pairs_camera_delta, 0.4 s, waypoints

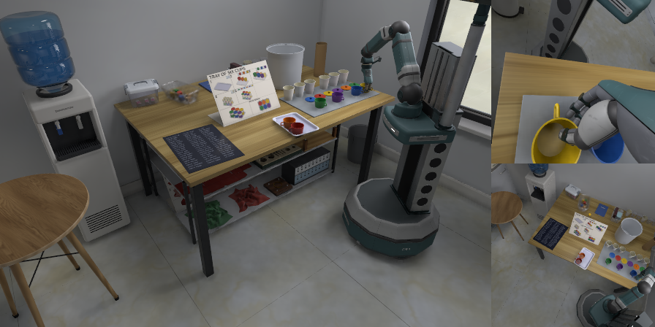R 795 -496 2252, 13 51 85, -7 86 -50, 15, tips 15 31 124, 21 65 125, 4 56 125. Base. Camera 1678, -4 -83 -56

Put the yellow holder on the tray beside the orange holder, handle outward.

position x=+0 y=-1 z=+0 rotation rx=+0.0 ry=-0.1 rz=+0.2 grip=-8 thumb thumb_x=+1 thumb_y=+8 thumb_z=-2 index index_x=+0 index_y=-5 index_z=-1 middle middle_x=+0 middle_y=-4 middle_z=-1 | base forward=+0 left=+0 turn_left=+0.0
